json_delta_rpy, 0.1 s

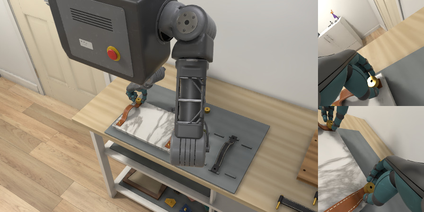R 219 -123 56, 0 0 -100, 85 52 1, 29, tips 15 25 124, 24 69 125, 6 69 125, -10 43 57. L 219 132 56, 1 0 -100, 7 -100 0, 29, tips 15 -25 124, 23 -69 125, 6 -69 125, -10 -42 57. Base. Camera -665 -621 1094, 59 43 -69, 54 -84 -6

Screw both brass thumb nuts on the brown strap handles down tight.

{"right": {"rotation": {"roll": 0.0, "pitch": 0.0, "yaw": 2.3}, "grip": 0.31}, "left": {"rotation": {"roll": 0.0, "pitch": 0.0, "yaw": 2.7}, "ring": {"ring_x": 0.0, "ring_y": 0.5, "ring_z": 1.2}}}
